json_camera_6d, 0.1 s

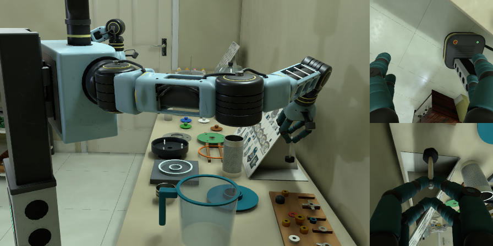R 306 34 1053, -6 72 70, -99 1 -10, 2, tips 19 -10 131, 19 9 131, -19 4 130, -19 -7 130. L -272 -159 1462, -2 95 30, 50 27 -82, 112, tips 19 66 131, 19 -66 131, -19 -66 131, -19 66 131. Base. Camera 521, 2 -95 -31
{"right": {"position": [0.306, 0.034, 1.053], "rotation": [0.081, 0.698, -0.711, -0.995, 0.014, -0.100], "gripper": 0.002, "thumb": [0.019, -0.010, 0.131], "index": [0.019, 0.009, 0.131], "middle": [-0.019, 0.004, 0.130], "ring": [-0.019, -0.007, 0.130]}, "left": {"position": [-0.272, -0.159, 1.462], "rotation": [0.866, -0.135, 0.482, 0.500, 0.274, -0.821], "gripper": 0.112, "thumb": [0.019, 0.066, 0.131], "index": [0.019, -0.066, 0.131], "middle": [-0.019, -0.066, 0.131], "ring": [-0.019, 0.066, 0.131]}, "base": [0.000, 0.000, 0.000]}

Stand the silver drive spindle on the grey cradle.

{"right": {"position": [0.240, 0.019, 1.058], "rotation": [0.108, 0.697, -0.709, -0.991, 0.016, -0.136], "gripper": 0.000, "thumb": [0.019, 0.003, 0.125], "index": [0.019, -0.012, 0.120], "middle": [-0.019, -0.013, 0.120], "ring": [-0.019, 0.011, 0.121]}, "left": {"position": [-0.272, -0.159, 1.462], "rotation": [0.866, -0.136, 0.482, 0.500, 0.275, -0.821], "gripper": 0.112, "thumb": [0.019, 0.066, 0.131], "index": [0.019, -0.066, 0.131], "middle": [-0.019, -0.066, 0.131], "ring": [-0.019, 0.066, 0.131]}, "base": [0.000, 0.000, 0.000]}
